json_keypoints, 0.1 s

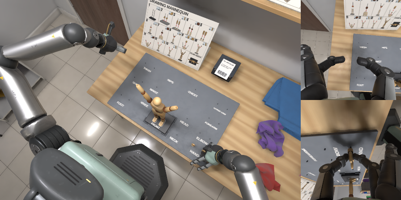R 408 -290 53, 1 34 -94, -100 1 -1, 5, tips 0 -12 144, 23 89 140, 0 10 146, -23 87 142. L 597 342 263, 50 0 -87, 0 -100 0, 26, tips 0 23 129, 23 -100 132, 0 -21 131, -23 -103 129. Base. Camera 256 -161 1049, 22 25 -94, 55 -83 -9
{"right": {"points": [406.9, -331.5, 165.9, 420.6, -290.4, 53.3, 396.1, -290.2, 53.1], "thumb": [0.0, -12.3, 144.4], "index": [23.0, 89.3, 139.7], "middle": [0.0, 9.9, 146.0], "ring": [-23.0, 86.6, 141.6]}, "left": {"points": [537.3, 342.0, 367.3, 597.2, 318.3, 263.4, 597.4, 364.8, 263.3], "thumb": [0.0, 23.0, 128.7], "index": [23.0, -99.9, 131.6], "middle": [0.0, -21.1, 130.7], "ring": [-23.0, -102.7, 128.9]}, "base": [0.0, 0.0, 0.000]}

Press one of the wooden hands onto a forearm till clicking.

{"right": {"points": [407.3, -327.6, 194.8, 418.3, -285.5, 82.5, 398.3, -285.5, 82.4], "thumb": [0.0, -1.4, 139.4], "index": [23.0, 87.5, 141.0], "middle": [0.0, -8.9, 137.1], "ring": [-23.0, 88.9, 140.4]}, "left": {"points": [537.2, 341.9, 367.4, 597.1, 318.1, 263.5, 597.3, 364.7, 263.4], "thumb": [0.0, 22.9, 128.8], "index": [23.0, -103.7, 127.7], "middle": [0.0, -21.2, 130.7], "ring": [-23.0, -102.7, 128.8]}, "base": [-0.2, 0.0, 0.000]}
